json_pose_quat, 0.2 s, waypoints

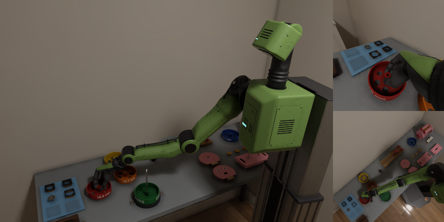R 704 -249 31, 31 33 -89, 73 -68 0, 13, tips 15 33 124, 23 60 125, 6 61 124, -10 40 59. Base. Camera 589 772 904, -18 -89 -43, -98 19 2
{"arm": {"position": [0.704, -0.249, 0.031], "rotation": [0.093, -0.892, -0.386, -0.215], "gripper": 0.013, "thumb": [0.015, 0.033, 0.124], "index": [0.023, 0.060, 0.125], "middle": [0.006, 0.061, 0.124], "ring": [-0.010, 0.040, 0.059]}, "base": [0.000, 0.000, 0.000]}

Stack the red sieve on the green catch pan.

{"arm": {"position": [0.703, -0.248, 0.062], "rotation": [0.090, -0.892, -0.387, -0.218], "gripper": 0.000, "thumb": [0.016, 0.043, 0.121], "index": [0.022, 0.056, 0.124], "middle": [0.006, 0.057, 0.123], "ring": [-0.010, 0.041, 0.057]}}
